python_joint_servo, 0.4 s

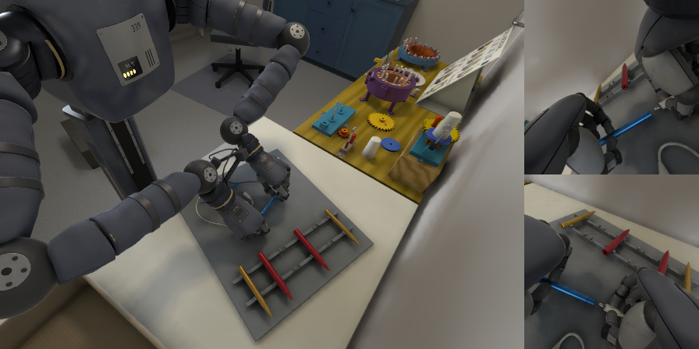R joints 63 40 -98 117 19 -69 116, 484 -81 2, 7 33 -94, 96 -28 -3, 0, tips 18 37 104, 19 54 106, 6 45 63, -10 43 56, -22 42 51. L joints 78 21 -118 112 7 -78 103, 505 12 24, 35 3 -94, -91 25 -33, 0, tips 18 -37 106, 19 -54 108, 7 -45 63, -10 -43 56, -22 -42 51. Torso joints 682. Base. Camera 607 -390 603, -24 60 -76, 89 44 7
right.servo_j([1.102, 0.704, -1.709, 2.035, 0.336, -1.210, 2.028])
right.gripper.move(0.000)
right.move_thumb(0.018, 0.037, 0.104)
right.move_index(0.019, 0.054, 0.106)
right.move_middle(0.006, 0.045, 0.063)
right.move_ring(-0.010, 0.043, 0.056)
right.move_little(-0.022, 0.042, 0.051)
left.servo_j([1.365, 0.361, -2.060, 1.960, 0.118, -1.355, 1.803])
left.gripper.move(0.000)
left.move_thumb(0.018, -0.037, 0.106)
left.move_index(0.019, -0.054, 0.108)
left.move_middle(0.007, -0.045, 0.063)
left.move_ring(-0.010, -0.043, 0.056)
left.move_little(-0.022, -0.042, 0.051)
torso.move(0.682)
base.move(0.000, 0.000, 0.000)

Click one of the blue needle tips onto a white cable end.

right.servo_j([1.093, 0.697, -1.716, 2.014, 0.341, -1.194, 2.025])
right.move_thumb(0.021, 0.059, 0.091)
right.move_index(0.023, 0.034, 0.091)
right.move_middle(0.006, 0.044, 0.063)
right.move_ring(-0.011, 0.043, 0.056)
right.move_little(-0.021, 0.042, 0.051)
left.servo_j([1.362, 0.351, -2.053, 1.958, 0.126, -1.363, 1.799])
left.move_thumb(0.021, -0.058, 0.091)
left.move_index(0.024, -0.033, 0.090)
left.move_ring(-0.010, -0.044, 0.055)
